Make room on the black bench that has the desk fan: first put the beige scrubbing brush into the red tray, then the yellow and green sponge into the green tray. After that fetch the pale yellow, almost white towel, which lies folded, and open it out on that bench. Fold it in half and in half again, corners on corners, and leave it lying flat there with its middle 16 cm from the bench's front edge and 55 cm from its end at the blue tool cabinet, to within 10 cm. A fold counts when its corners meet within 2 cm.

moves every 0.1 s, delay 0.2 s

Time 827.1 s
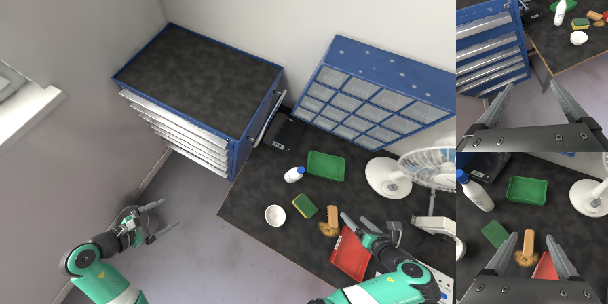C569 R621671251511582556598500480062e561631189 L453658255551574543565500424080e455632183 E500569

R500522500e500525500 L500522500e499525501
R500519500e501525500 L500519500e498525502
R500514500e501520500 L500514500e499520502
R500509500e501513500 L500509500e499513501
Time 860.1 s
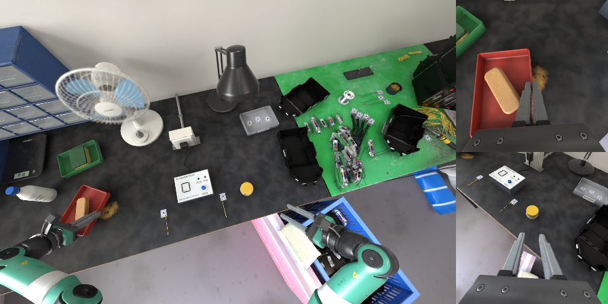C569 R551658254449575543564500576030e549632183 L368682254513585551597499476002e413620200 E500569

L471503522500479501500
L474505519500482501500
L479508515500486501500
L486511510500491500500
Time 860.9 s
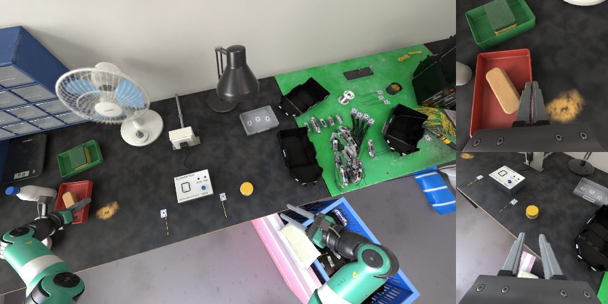C569 R550658254449575543564500576030e549632183 L352687266494585553599499513002e406613207 E500569

L499502500500500501500
hold
L500500500
hold
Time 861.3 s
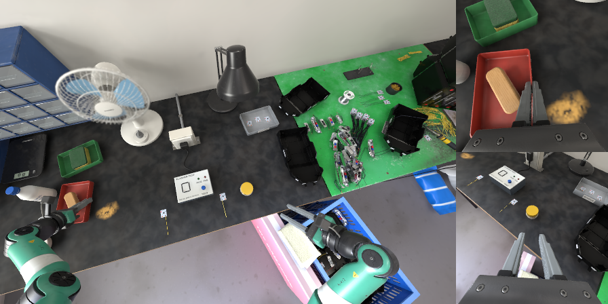C569 R550658254449575543564500576030e549632183 L352689266493585552599500514002e406612207 E500569

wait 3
L499500500
L498500500
hold
hold
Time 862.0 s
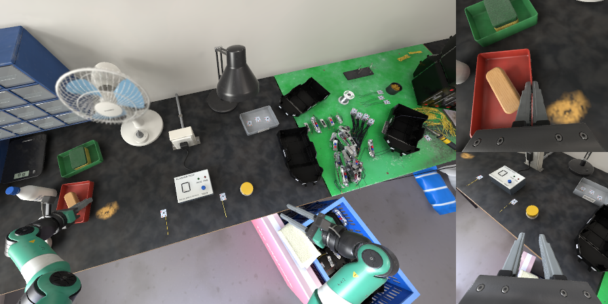C569 R551658254449575543564500576030e549632183 L352689266492585552599500514002e405612207 E500569

hold
hold
L500500500500500500518
hold
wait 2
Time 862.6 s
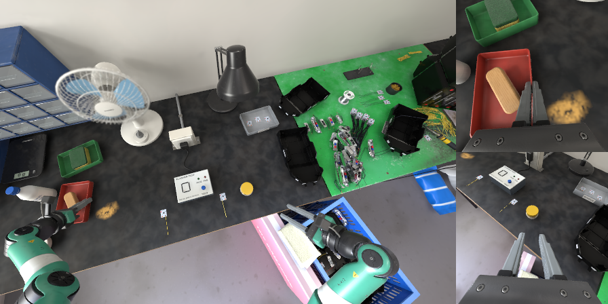C569 R551658254449575543564500576030e549632183 L352689266493585552599500514006e405612207 E500569

hold
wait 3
L500492500
R500501500500500500536 L501483500500500500510
R502504497 L507472500500502500500
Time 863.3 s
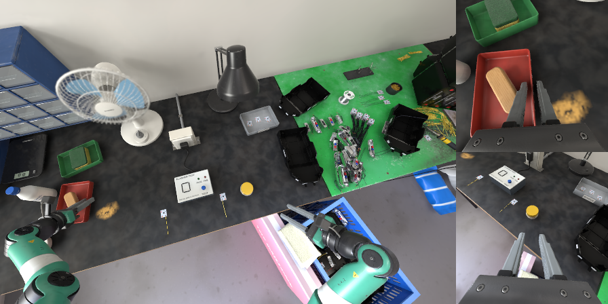C569 R550658254449575543564500576030e549632183 L352688266493585552599500514020e405612207 E500569

R505509494499501499500 L517467499501505499500
R511518489499502499500 L533469497502510499500
R516526485498504498500 L547475495503514499500
R519533480497504498500 L559482493503517499500
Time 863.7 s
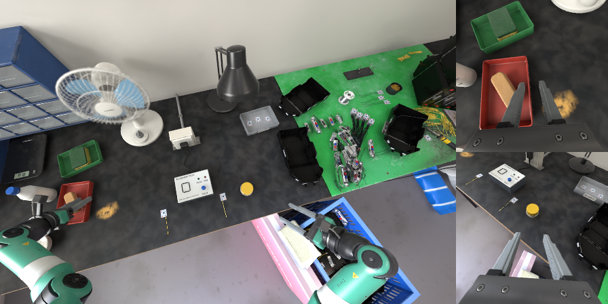C569 R552660252450575543565500576063e548632181 L357678266495584553600500509030e412618204 E500569

R521536479497505497500 L564486493503519498500
R521537478497505497500 L566487493503520498500
R521537478497505496500 L566488493503520498500
R521537477497504496500 L567488493504520498500
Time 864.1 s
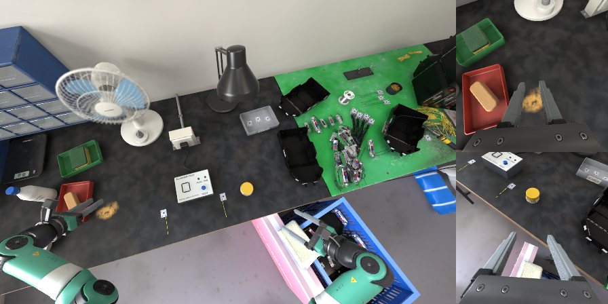C569 R559673245454578543569501572066e544631179 L378671263508583556599499488030e425626199 E500569

R521537478497504497500 L567488493504520498500
R522537478497505497500 L567487493504520497500
R521537478496505497500 L566487492503520498500
R521537478496505496500 L566487492503520498500
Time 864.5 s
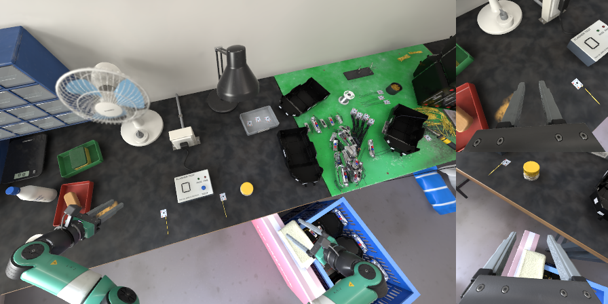C569 R567686237459580543573501568066e542631179 L402667260522580556594499465030e436630194 E500569

R521536478496505496500 L567487492503521498500
R522536478497505496500 L567487492504521497500
R521536478497505497500 L566487491504520497500
R520536478497504497500 L564488491503519497500
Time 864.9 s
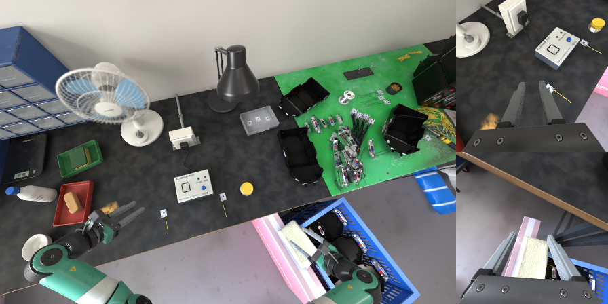C569 R574700229465584542577500563066e543631181 L425662257536578551582499443030e445631189 E500569

R519533480497504497500 L560489492503518498500
R515526484497503497500 L548491494503515498500
R511518489 L534493495502511498500
R506510494498501499500 L518496497
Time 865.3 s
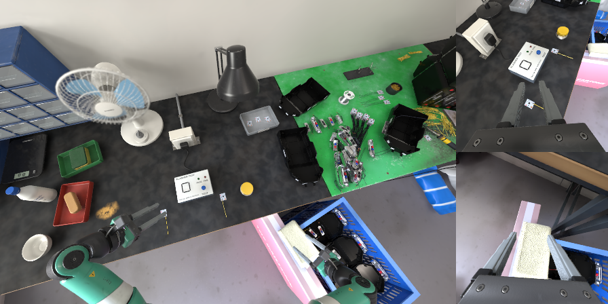C569 R581711222469586542580500559066e548632184 L446658254548575545568500427030e451632184 E500569

hold
hold
hold
R500505504500501500500
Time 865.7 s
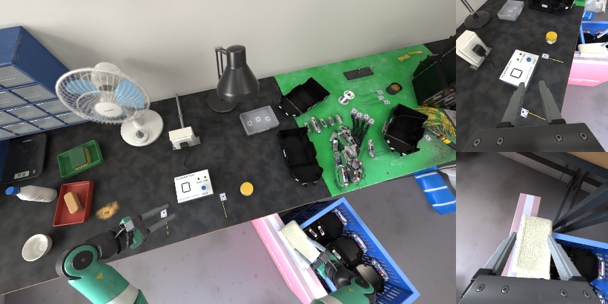C569 R583714220470587540581500559066e550632184 L451657253551574543565500424030e452632183 E500569

R500513508500502500500
R500524514500503500500
R500532518500504499500
R499536519
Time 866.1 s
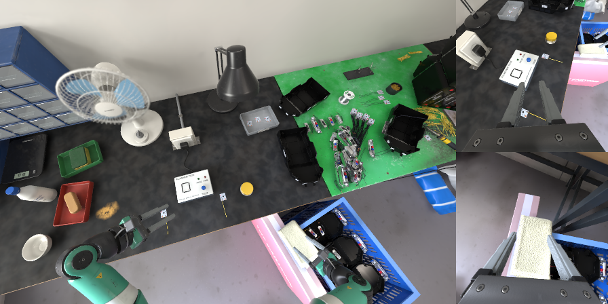C569 R583718223471587541582500557066e552632184 L450657253551574543565499424030e452632183 E500569

R498536517500503500500
R498530511
R498523506500501500500
R498515501
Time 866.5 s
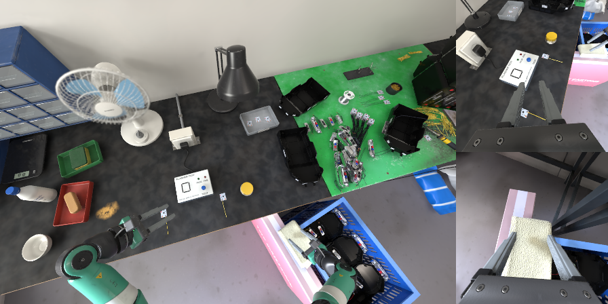C569 R582731229473586542584500554066e564630189 L451657254551574543565499424030e452632183 E500569

R498510500 L500500500
hold
hold
hold
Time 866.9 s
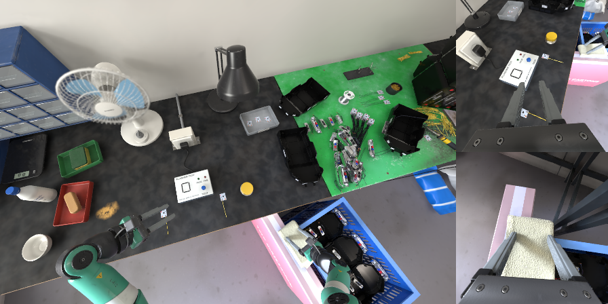C569 R582735229473587542584500554066e572628192 L451657254551574543565499424030e452632183 E500569

R499501500500500500496
hold
hold
R499500500500500500496
hold
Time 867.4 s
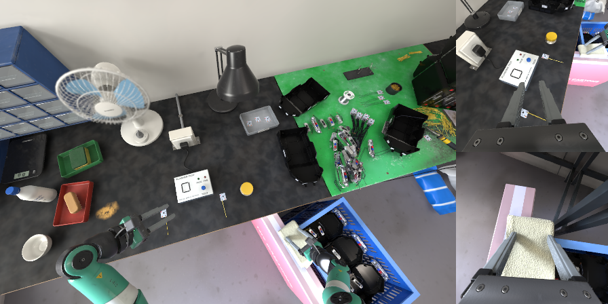C569 R582735229473587542584500554062e572628192 L451657254551574543565499424030e452632183 E500569

R500500500500500500496
hold
R500500500500500500496
hold
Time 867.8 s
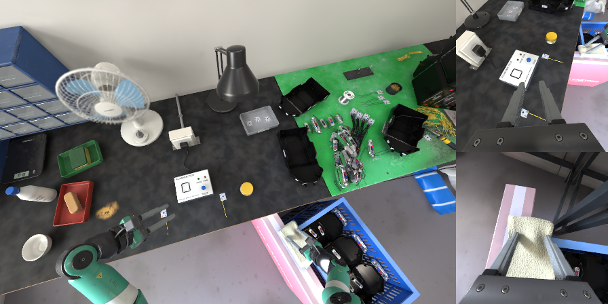C569 R582735229473586542584500554055e572628192 L451657254551574543565499424030e452632183 E500569

R500500500500500500496
hold
R500500500500500500496
hold
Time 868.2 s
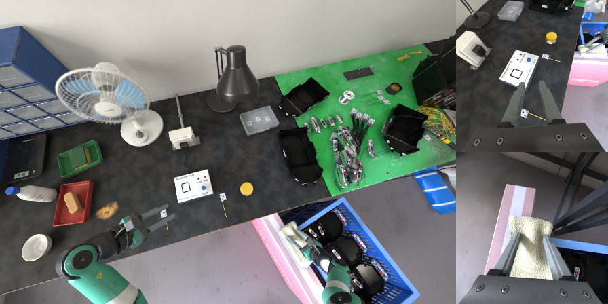C569 R582735229473586542584500554047e572628192 L451657254551574543565499424030e452632183 E500569

R500500500500500500496
hold
R500500500500500500496
hold
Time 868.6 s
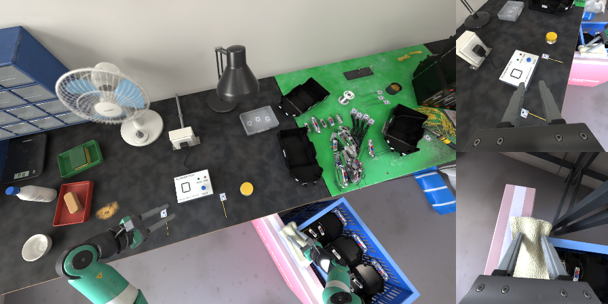C569 R582735229473586542584500554040e572628192 L451657254551574543565499424030e452632183 E500569

R500501500500500500496
hold
R500500500500500500496
hold
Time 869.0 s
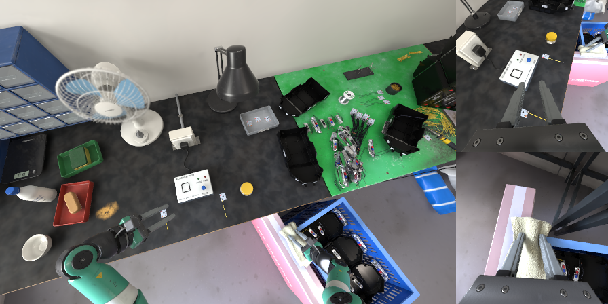C569 R582735229473586542584500554032e573628193 L450657254551574543565499424030e452632183 E500569

R499500499500500500496
hold
R500500500500500499496
hold
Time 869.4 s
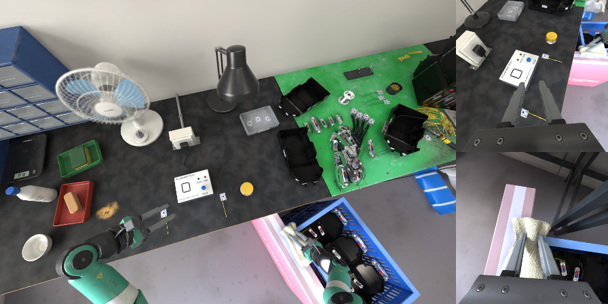C569 R582735229473586542584500554025e573628192 L451657254551574543565499424030e452632183 E500569

R499501500500500500496
hold
R500500500500500500496
hold
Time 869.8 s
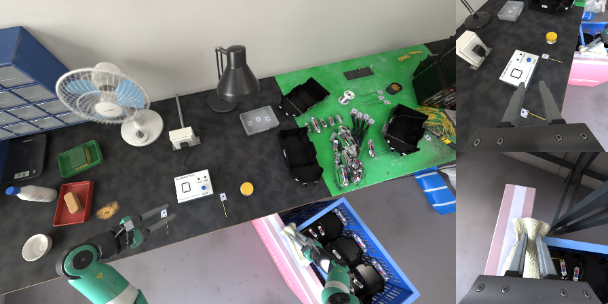C569 R582735229473586542584500554018e573628192 L451657254551574543565499424030e452632183 E500569

R499500500500500500496
hold
hold
hold
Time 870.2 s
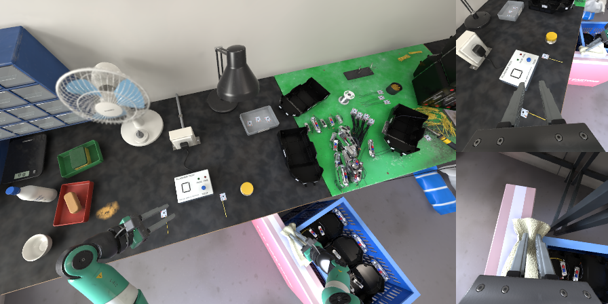C569 R582735229473586542584500554015e572628192 L451657254551574543565499424030e452632183 E500569

R500500500500500500496
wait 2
R501493499
R503483498
R503470494
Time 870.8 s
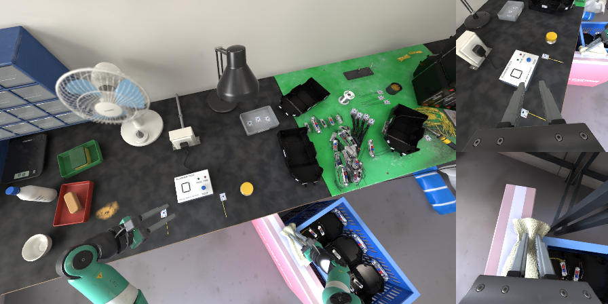C569 R582735229473586542584500554014e571629191 L451657254551574543565499424030e452632183 E500569

R504459492500500500506
R506450490500501500500
R508444489500502500500
R510443490501506501500
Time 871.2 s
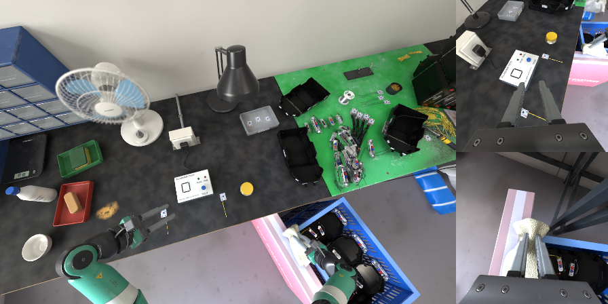C569 R583724227473587542584500554014e555632185 L451657254551574543565499424030e452632183 E500569

R514447491502511501500
R517452493503516502500
R520456494503520502500
R521459495503522502500
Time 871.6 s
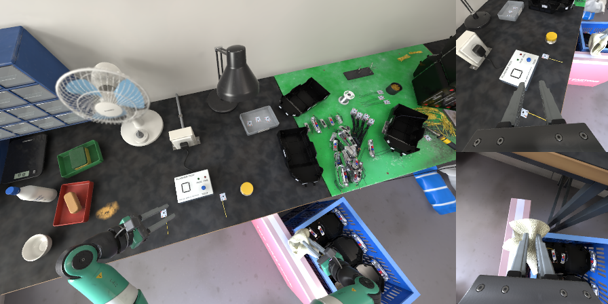C569 R588704223477586545589499546014e546632183 L451657254551574543565499424030e452632183 E500569

R522460495504523501500
R522460495504523501500
R523460495504524501500
R523460495503524502500
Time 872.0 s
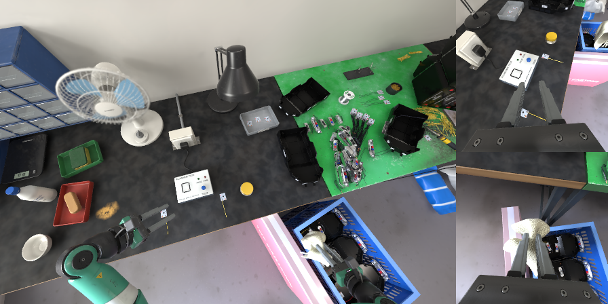C569 R595690221489584553598499521014e543631184 L451657254551574543565499424030e452632183 E500569

R523460494504523502500
R523460494504523501500
R523460493504523501500
R522460493503523501500
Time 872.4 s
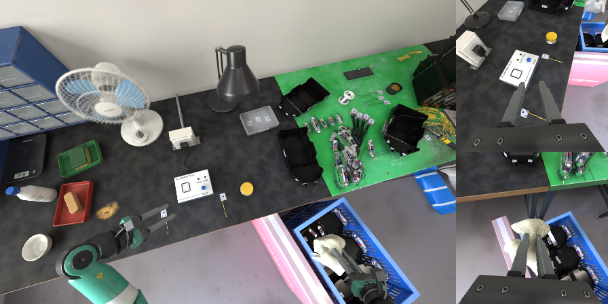C569 R603675219504582558600501493014e542631184 L451657254551574543565499424030e452632183 E500569

R523461493503523501500
R522462494503522501500
R522463493504522501506
R518469494503519501500
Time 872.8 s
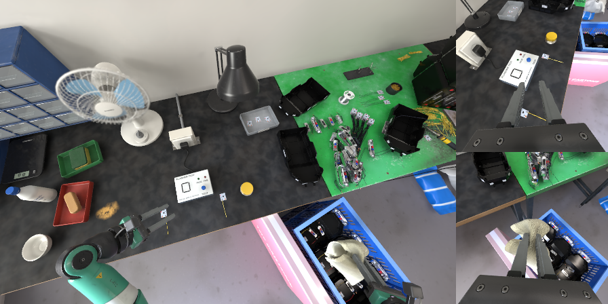C569 R611661217519580558594503465014e544631185 L451657254551574543565499424030e452632183 E500569

R513476495502514500500
R508486498501508500500
R504493499501504500500
hold
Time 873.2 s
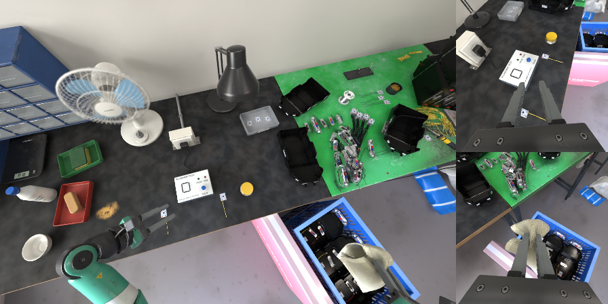C569 R617650215531578555584505446013e547632184 L451657254551574543565499424030e452632183 E500569

hold
hold
hold
hold
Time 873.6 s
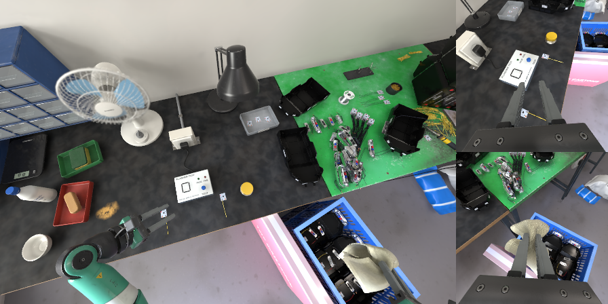C569 R618649214532577555583505444013e548632184 L451657254551574543565499424030e452632183 E500569

hold
R500500500500501500500
B499504502
B498512507
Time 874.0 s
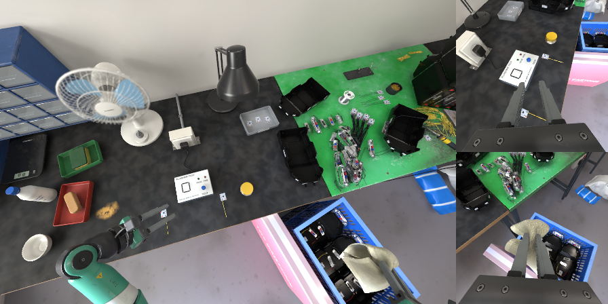C569 R618649214532577555583505445013e548632184 L451657254551574543565499424030e452632183 E500569

R498501499 B496523513
B494533519
B491542525
B489550530
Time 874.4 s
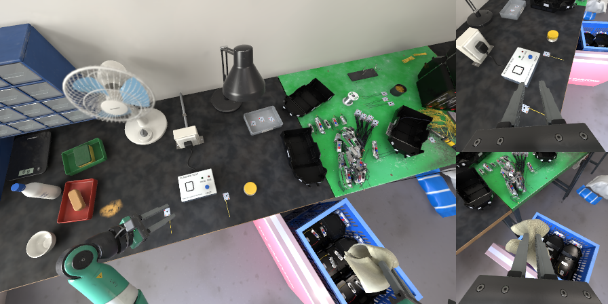C569 R614648218531577555584505446013e542630186 L446656253550574544567499425030e447630181 E500569

B488556533
B487561536
B486565538
B485568540
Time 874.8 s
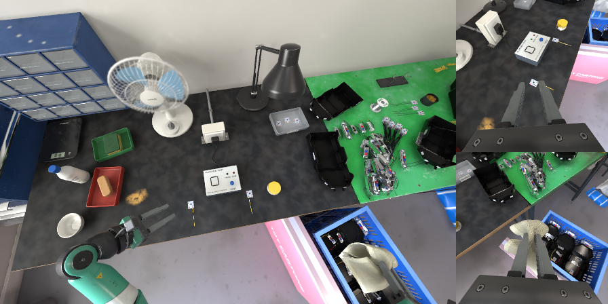C569 R608653219530578555584505446013e535635186 L440661253550574545567500426030e440635180 E500569

B485569540
B485567540
R500500500501499500500 B486564538
B487560536
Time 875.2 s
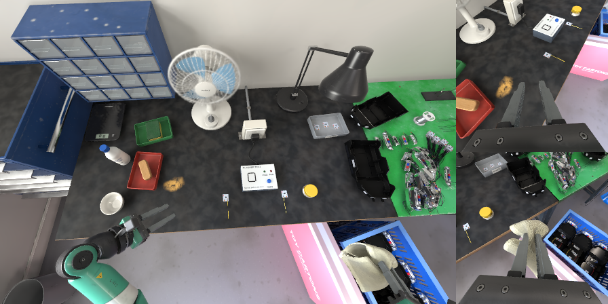C569 R611647220530578555585505447013e538630187 L442655253550574545568500426030e443630180 E500569

B489555532
B490548528
B492540524
R502499500 B494531519
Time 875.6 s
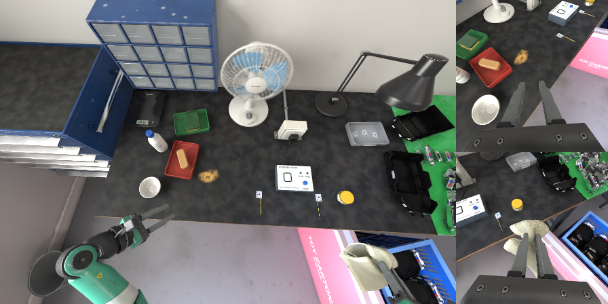C569 R616651218531577556584506446013e544633186 L448659253550574544566500425030e449633181 E500569

B496521513
B498511506
B500505503
B502509505
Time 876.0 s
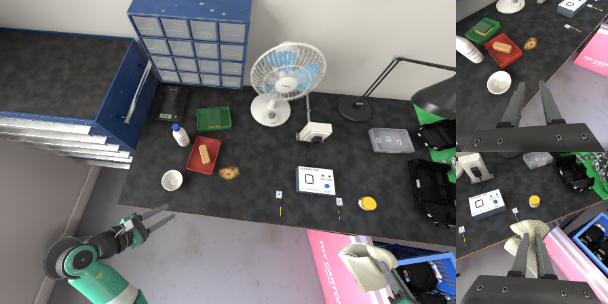C569 R619648215532577555583506444013e549630185 L451655254551574543565500424030e453630183 E500569

B504519512
B506531518
B508540524
B510548529
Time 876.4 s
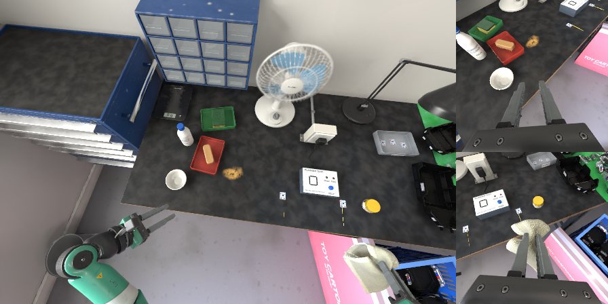C568 R611647221531577556584506446013e539629191 L443655257550574544566499425030e443629186 E500569

B511555533
B512561536
B512565539
B512568541
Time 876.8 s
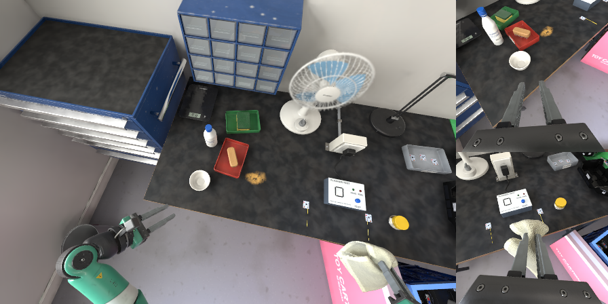C569 R610648221531577556584506446013e537631191 L442656257550574544566500425030e441631185 E500569

B512569541
B512568540
B512566539
B512562537
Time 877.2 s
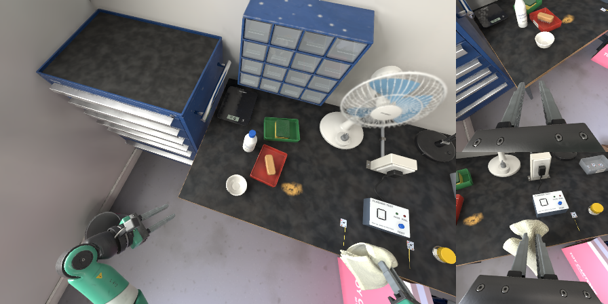C568 R610647222531577555584506446013e537629192 L442655258550574544566500425030e441629187 E500569

B511556534
B510550530
B508542526
R501500500500499500500 B506533521
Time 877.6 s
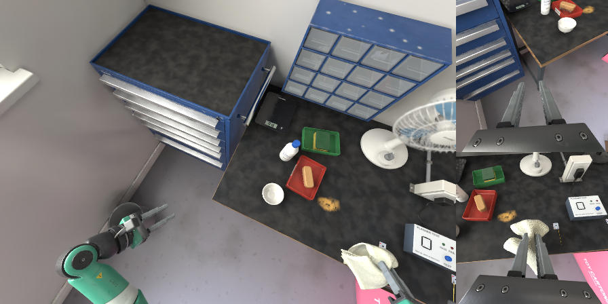C569 R610644225531577556584506446013e538627194 L442652260550574544567500425030e443627189 E500569

B505524515
B503514508
R501499500
hold
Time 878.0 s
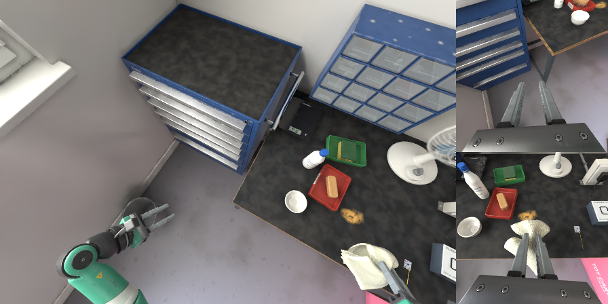C568 R615648223531577555583505445013e545630193 L447656261551574544565499424030e449630190 E500569

hold
hold
hold
hold
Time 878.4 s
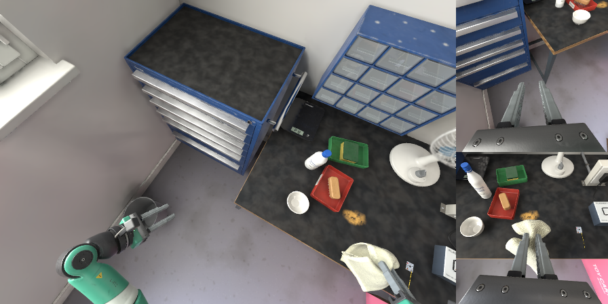C569 R620646218532577555583505445013e550629188 L452654257551574543565499424030e454629186 E500569

hold
hold
R500498500 L500498500
R500493500e500493500 L500493500e500493500
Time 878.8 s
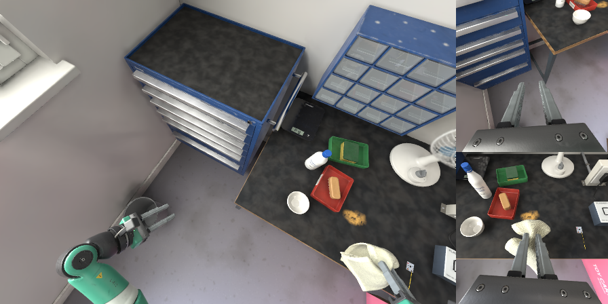C569 R620646218532577555583505445013e550629188 L452654257551574543565499424030e454629186 E500569

R500484500e500484500 L500484500e500484500
R500476500e500476500 L500477500e500476500
R500474500e500474500 L500474500e500474500
R500477500e499475500 L500477500e500475499
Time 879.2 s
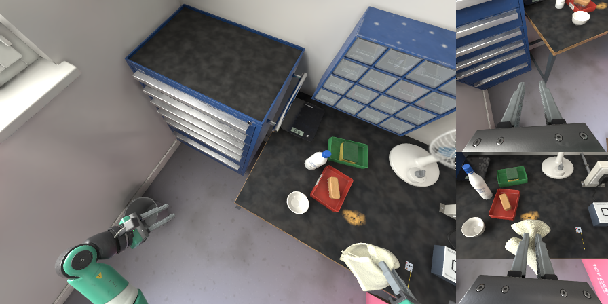C569 R616645219532577555583505445013e546627188 L449653257551574543565500424030e450627186 E500569

R500484500e499482500 L500484500e500482499
hold
hold
hold
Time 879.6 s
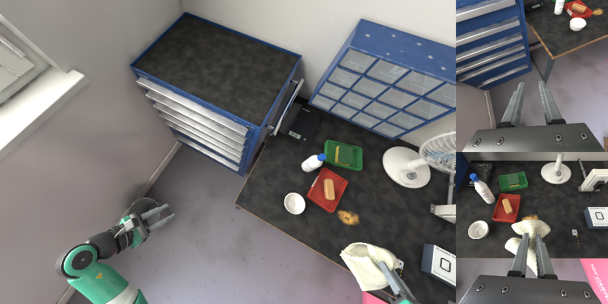C570 R618649215532577555583505445013e548631185 L451657254551574543565499424030e452631183 E500569

hold
hold
R499507500499500501500
R498515500498499501500
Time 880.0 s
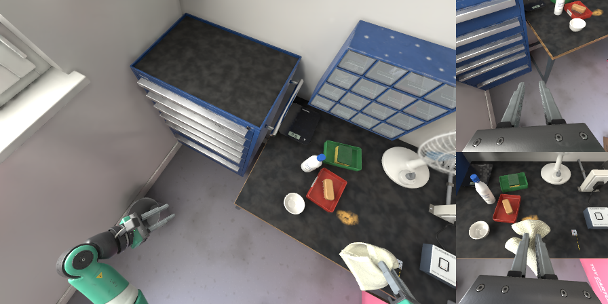C568 R616647221531577555583505445013e545629190 L448655259551574543565499424030e450629188 E500569

R496528501497499502500
R495536501496499502500
R495534501496500502500
R496526500496500502500
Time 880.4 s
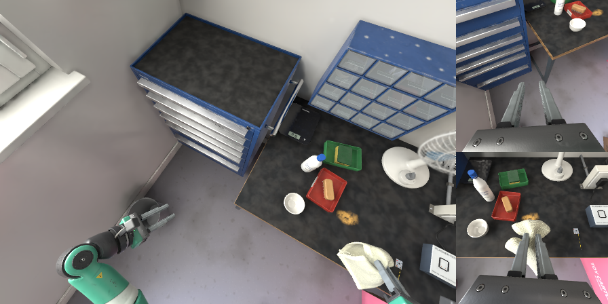C568 R615653221530579553583506445013e542629190 L448655259551574543565499424030e450629188 E500569

R498515500
hold
hold
hold
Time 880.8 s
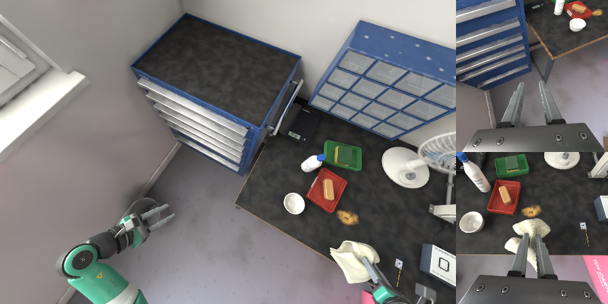C568 R614662221528582550583505445013e539629190 L448655259551574543565499424030e450629188 E500569

hold
hold
hold
R501499500
